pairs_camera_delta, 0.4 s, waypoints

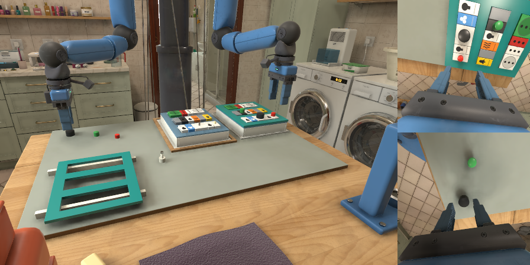R -440 -30 845, -2 91 41, 35 39 -85, 44. L 291 -124 920, -2 91 41, -35 -39 85, 58. Base. Camera 386, 2 -91 -41

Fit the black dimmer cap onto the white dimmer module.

R: position x=+1 y=+21 z=+10 | L: position x=+1 y=+0 z=-1 rotation rx=+0.0 ry=+0.0 rz=-0.1 | base forward=+0 left=+0 turn_left=+0.0
